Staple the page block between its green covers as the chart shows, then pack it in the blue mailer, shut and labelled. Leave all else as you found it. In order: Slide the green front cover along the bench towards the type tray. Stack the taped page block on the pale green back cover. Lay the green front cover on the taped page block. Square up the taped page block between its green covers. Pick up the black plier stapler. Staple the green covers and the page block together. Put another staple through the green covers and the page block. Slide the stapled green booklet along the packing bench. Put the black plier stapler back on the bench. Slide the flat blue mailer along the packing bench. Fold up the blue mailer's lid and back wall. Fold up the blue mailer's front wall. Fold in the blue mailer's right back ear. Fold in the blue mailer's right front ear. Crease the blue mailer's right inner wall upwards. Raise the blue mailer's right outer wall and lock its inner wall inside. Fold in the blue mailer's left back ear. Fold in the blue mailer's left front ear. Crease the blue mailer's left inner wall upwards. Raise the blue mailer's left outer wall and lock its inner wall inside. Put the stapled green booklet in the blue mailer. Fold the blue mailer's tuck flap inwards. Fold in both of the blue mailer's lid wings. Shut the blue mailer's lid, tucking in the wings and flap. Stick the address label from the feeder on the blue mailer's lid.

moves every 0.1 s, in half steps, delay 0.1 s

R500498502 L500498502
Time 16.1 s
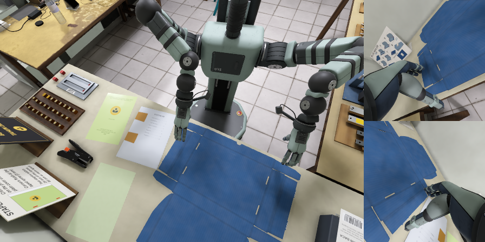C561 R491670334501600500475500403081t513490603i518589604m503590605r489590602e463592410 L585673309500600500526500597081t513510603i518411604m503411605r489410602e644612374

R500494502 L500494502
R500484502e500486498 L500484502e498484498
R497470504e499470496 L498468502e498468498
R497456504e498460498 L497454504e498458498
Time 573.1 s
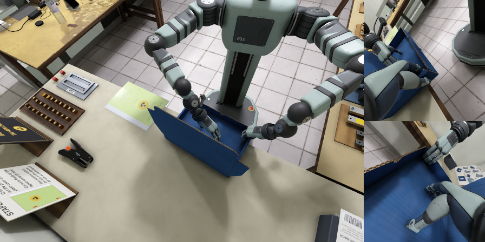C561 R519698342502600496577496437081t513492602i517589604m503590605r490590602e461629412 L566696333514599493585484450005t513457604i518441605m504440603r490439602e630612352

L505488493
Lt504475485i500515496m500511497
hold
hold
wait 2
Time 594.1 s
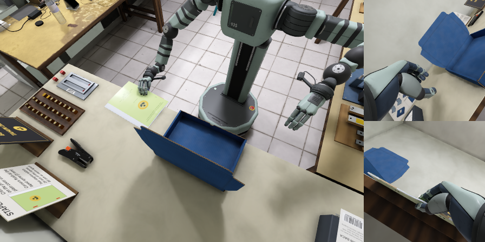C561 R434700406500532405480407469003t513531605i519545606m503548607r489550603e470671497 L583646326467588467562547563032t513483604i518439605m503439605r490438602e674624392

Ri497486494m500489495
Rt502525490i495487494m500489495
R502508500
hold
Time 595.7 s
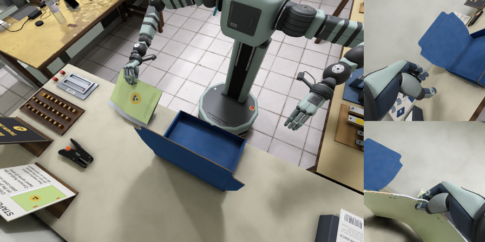C561 R428664397507556417466423445000t513531606i522541605m502545606r489545601e456638513 L582646326467588467562547563032t513483604i518439605m503439605r490438602e674623393

R483420465513500494500
R506428458509500495500
R531438452507500495500
R544442448507500495500
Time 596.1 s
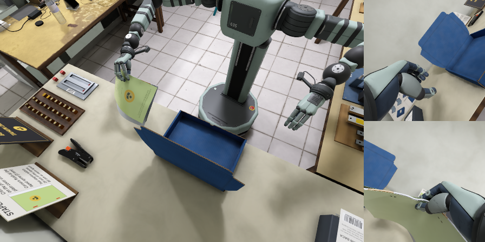C561 R427649388510562422462430439000t513531606i522541605m502545606r489545601e454631508 L582646327467588467562547563032t513483604i518439605m503439605r490438602e674623393

R546442448507500497500
R548442448507500497500
R541448453507500497500e497482451
R526466471
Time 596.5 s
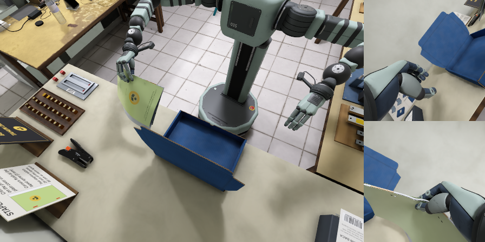C561 R437637377512566426460435436000t513531606i522541605m502544606r489545601e452625500 L582646326467588467562547563032t513483604i518439605m503439605r490438602e674623393

hold
hold
R499496504
hold
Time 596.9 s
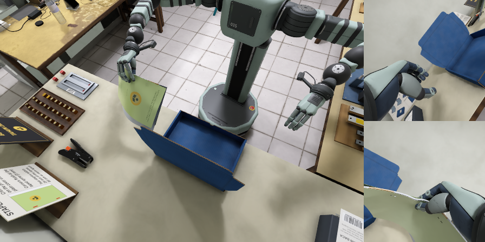C561 R439634374513567426460436435000t513531606i522541605m502544606r489545601e452624496 L582646326467588467562547563032t513483604i518439605m503439605r490438602e674623393

hold
hold
hold
hold
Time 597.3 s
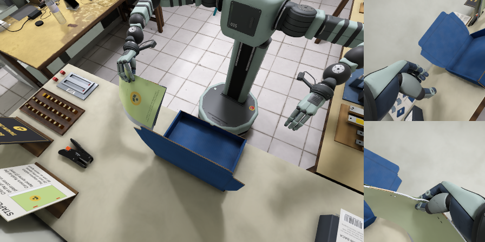C561 R439634374513567426460436435000t513531606i522541605m502544606r489545601e452624496 L582646326467588467562547563032t513483604i518439605m503439605r490438602e674623393

hold
hold
hold
hold
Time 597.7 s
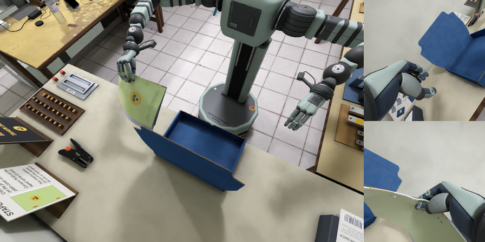C561 R439634374513566426460436435000t513531606i522541605m502544606r489545601e452624496 L582646326467588467562547563032t513483604i518439605m503439605r490438602e674623393

hold
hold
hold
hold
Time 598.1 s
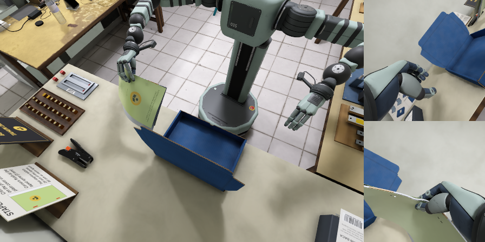C561 R439634374513566426460436435000t513531606i522541605m502544606r489545601e452624496 L582646326467588467562547563032t513483604i518439605m503439605r490438602e674623393

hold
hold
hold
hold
